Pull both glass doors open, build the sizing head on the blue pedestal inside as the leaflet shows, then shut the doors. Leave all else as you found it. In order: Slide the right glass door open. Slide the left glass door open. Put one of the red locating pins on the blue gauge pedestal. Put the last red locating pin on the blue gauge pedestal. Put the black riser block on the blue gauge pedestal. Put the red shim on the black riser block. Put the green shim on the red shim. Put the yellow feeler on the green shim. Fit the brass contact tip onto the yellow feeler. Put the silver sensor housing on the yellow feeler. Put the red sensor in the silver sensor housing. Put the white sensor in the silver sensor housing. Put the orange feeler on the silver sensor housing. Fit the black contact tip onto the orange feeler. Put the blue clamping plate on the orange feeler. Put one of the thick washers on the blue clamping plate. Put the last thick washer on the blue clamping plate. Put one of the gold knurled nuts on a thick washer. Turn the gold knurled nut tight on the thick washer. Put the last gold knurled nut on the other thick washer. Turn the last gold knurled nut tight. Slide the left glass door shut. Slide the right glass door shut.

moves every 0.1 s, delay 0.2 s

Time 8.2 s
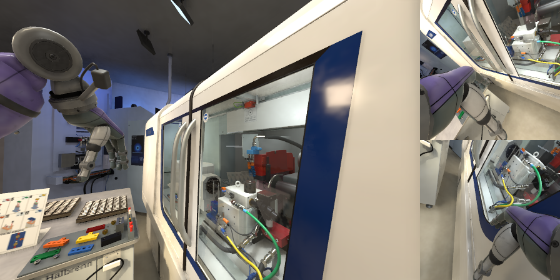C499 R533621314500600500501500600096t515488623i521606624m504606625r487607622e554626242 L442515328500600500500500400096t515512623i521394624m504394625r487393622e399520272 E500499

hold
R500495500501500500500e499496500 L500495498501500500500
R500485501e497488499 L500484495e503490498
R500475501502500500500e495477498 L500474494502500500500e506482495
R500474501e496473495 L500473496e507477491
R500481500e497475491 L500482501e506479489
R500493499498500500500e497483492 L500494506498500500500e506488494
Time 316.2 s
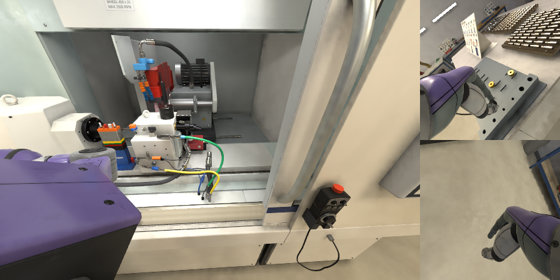C531 R583704181468588464590539516013t514527625i515567625m506543574r490540566e531604159 L346597272498600496530504595001t515465624i516442625m507455564r490458556e426563319 E537531

L500462542500516499500
L500463543501516500500
L501465545501517500500
L501469545501517500500
L500471545501518500500
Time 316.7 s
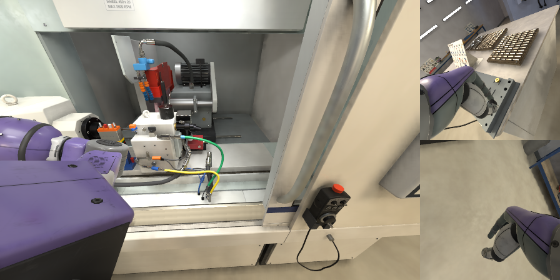C531 R583704181468588464590539516013t514527625i515567625m506543574r490540566e530604159 L346578294498600497556504583001t515465624i516442625m507454562r490457556e431559323 E537531

L500473545500518500500
L501476544500519499500
L501481541501519500500
L500485538501519500500
L500487540501519500500
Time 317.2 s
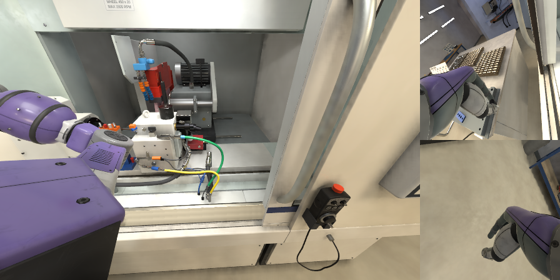C531 R583704181468588464590539516013t514527625i515567625m506543574r490540566e530604159 L346564317497600498580504560001t515465624i516442625m507454562r490457556e433554325 E537531

L500488541500519500500
L501489545500519500500
L501490547501519500500
L501490550501519500500
L501491551501519500500
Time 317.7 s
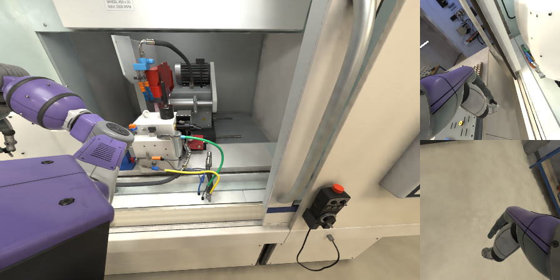C531 R583704181468588464590539516013t514527625i515567625m506543574r490540566e530604159 L347558339497600498595504530001t515465624i516442625m507454562r490457556e433549327 E537531

L501493551501518500500
L500495546501515500500
L500496537501512500500
L500497528501510500500
L500499516
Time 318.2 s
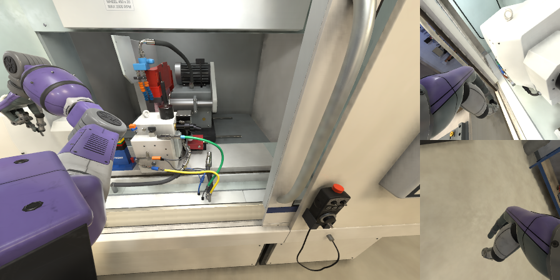C531 R583704181468588464590539516013t514527625i515567625m506543574r490540566e531604159 L347555363497600499600503502001t515465624i516442625m507454562r490457556e430540326 E537531

hold
hold
L499500499501501500500
hold
L500500500
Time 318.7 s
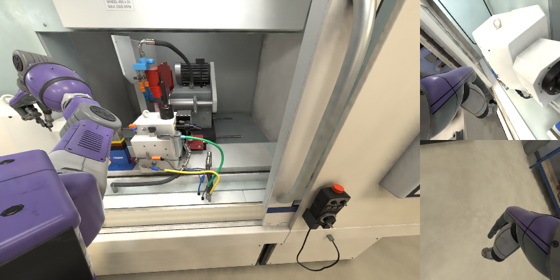C531 R583704181468588464590539516013t514527625i515567625m506543574r490540566e530604159 L347555367497600500600503496001t515465624i516442625m507454562r490457556e428538326 E537531

hold
hold
B500500495
B500500480
B500500462
B500500449
